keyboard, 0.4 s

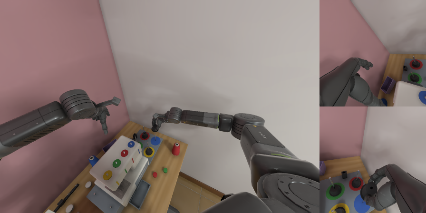R -31 577 476, -34 93 -12, -32 0 95, 29, tips 15 22 124, 24 65 126, 7 67 125, -10 42 56, -22 41 51. L -262 394 349, 0 100 0, 33 0 -94, 96, tips 15 12 123, 23 -106 124, 6 -106 125, -10 -40 66, -21 -39 59. Base. Camera 779, 0 64 77, 100 0 0

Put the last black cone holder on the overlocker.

R> f13 w1 x15
